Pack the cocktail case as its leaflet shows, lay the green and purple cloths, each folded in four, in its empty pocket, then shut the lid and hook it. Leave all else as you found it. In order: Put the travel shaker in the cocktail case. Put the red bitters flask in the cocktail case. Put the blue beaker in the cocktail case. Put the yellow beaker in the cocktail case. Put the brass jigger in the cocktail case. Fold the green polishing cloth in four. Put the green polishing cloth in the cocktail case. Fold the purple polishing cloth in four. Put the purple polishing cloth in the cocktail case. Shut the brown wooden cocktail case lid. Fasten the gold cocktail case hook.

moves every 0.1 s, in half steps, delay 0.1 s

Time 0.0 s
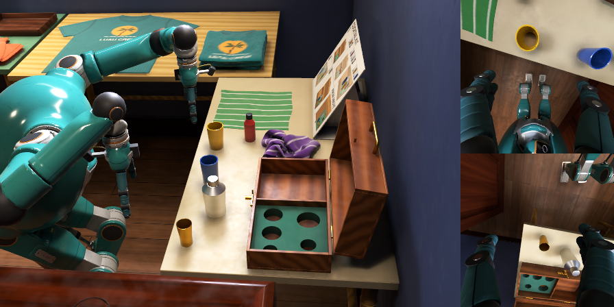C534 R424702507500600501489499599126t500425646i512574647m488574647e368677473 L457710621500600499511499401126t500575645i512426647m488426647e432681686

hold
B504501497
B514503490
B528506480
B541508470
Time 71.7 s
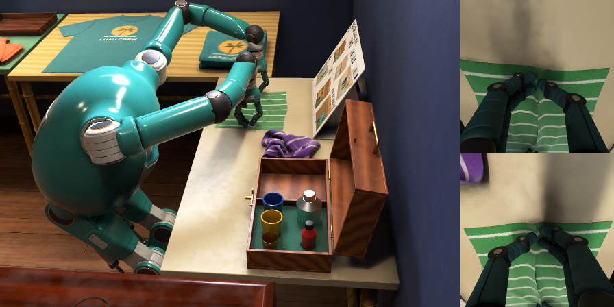C534 R502752661500600501401500516001t500491646i512510646m488508647e478693590 L512751717500600500599500484000t500508646i512491646m488492647e445679748

Rt500501500 L499508502t500501500i500505500m500501500
Rt500500499i500495500m500499499 Li500505500
R502508501i500494500 L502506501i500505500
R503506500i500494500 Lt500498499i500501499m500502499
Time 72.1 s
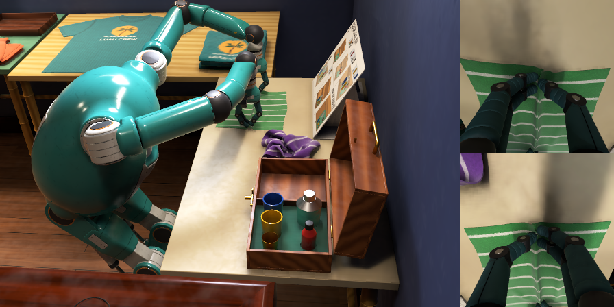C534 R502752661500600501401500516000t500491646i512507647m488506648e478693590 L512751717500600500599500485000t500509646i512494647m488493647e445679748

Rt500505498i500497498m500496498 Lt500489495i500508496m500509496
Rt500515493i500491495m500489495 Lt500480489i500515492m500516492
Rt500523487i500485491m500482491 Lt500475485i500520489m500520489
Rt500525485i500482490m500481490 Li500518490m500519490
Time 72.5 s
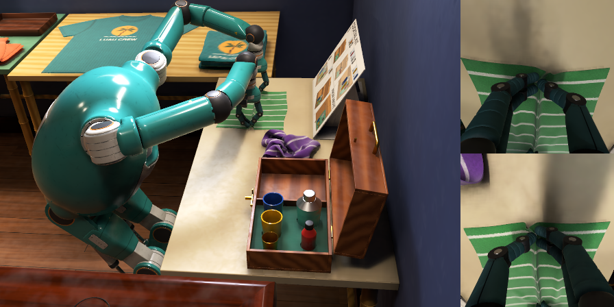C534 R503752661500600500401500516000t500491645i512504646m488505646e478693590 L513751717500600500599500485000t500508645i512495646m488495646e445679748

hold
hold
R497492498t500524486 L497494500500502500500
R494476498 L494480498
R490452498498502499500 L488456496i500517491
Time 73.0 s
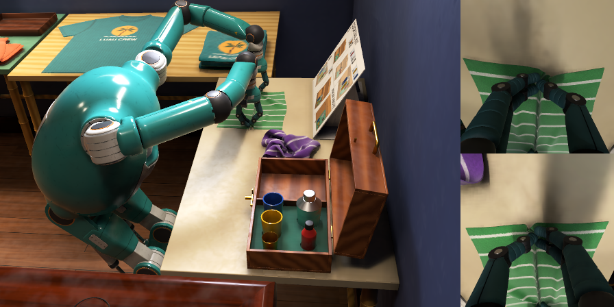C534 R502752661500600500401500516000t500492645i512503646m488503646e478693590 L512751717500600500599500484000t500507644i512496645m488496646e445678748

R483432496 L480436493
R477420491500498500500 L471426489
R472418488500494500500 L460422487499496502500
R467418484499490502500 L449420482499490502500
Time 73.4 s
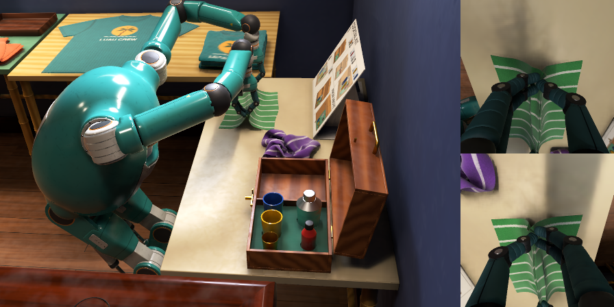C534 R500741661500600500401500516000t500493645i512503646m488503646e478685588 L509741716501600500599499483000t500507644i512496645m488496646e440677748

R464420482499488502500 L440420480499488502500
R459430481500488500500 L436430480500488500500
R460448480500488500500 L436448480500488503500e464504506
R469476481499490502500 L449478482500490503500
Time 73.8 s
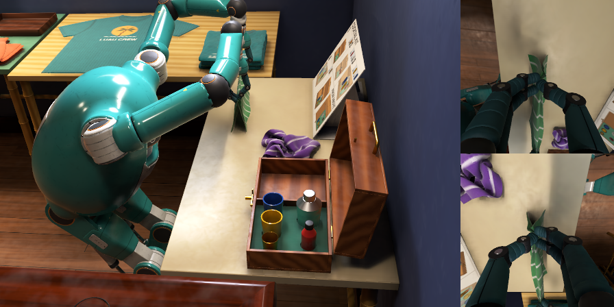C534 R491722657500600500400500508000t500493645i512503646m488503646e477676584 L496722712501600500600499491000t500507644i512496645m488496646e431675750

R484506484499492502500 L473506483499492502500
R515528489 L508528489
R543544494 L539542493499498502500
R564554499 L560554498
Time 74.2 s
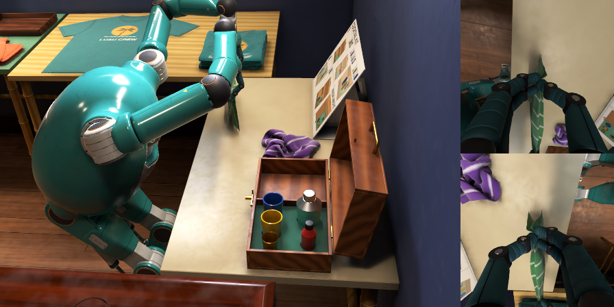C534 R488721653500600500400500502000t500493645i512503646m488503646e478676580 L490721709500600500600500497000t500507644i512496645m488496646e428675750

R570560500 L570560500
R570562500 L572562501
R570564500 L570562500
R570564500 L569562499501500498500
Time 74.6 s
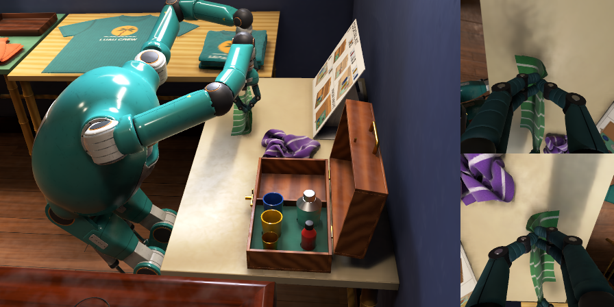C534 R503733653499600500400499502000t500493645i512503646m488503646e480683582 L504734708499600499600501498000t500507644i512496645m488496646e441676748

R566560500 L566560500
R557552498 L558554501
R546542500 L546542500
R532530500 L532528500
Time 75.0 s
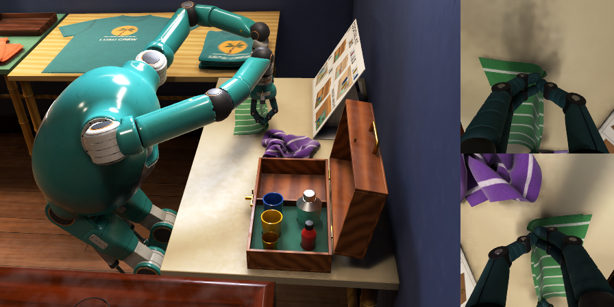C534 R517746652500600500400500502000t500493645i512503646m488503646e478690588 L518746708499600500600501498000t500507644i512496645m488496646e453680745

R519518501i500483491 L519516501t500478487m500518491
R510506500t500515491i500491494m500490494 L509508501t500486492i500509495m500510495
Rt500499498i500505499m500505499 Lt500501498i500495499m500496499
R500500500500500500500t500488501i500515501m500515501 Lt500513501i500485501m500486501
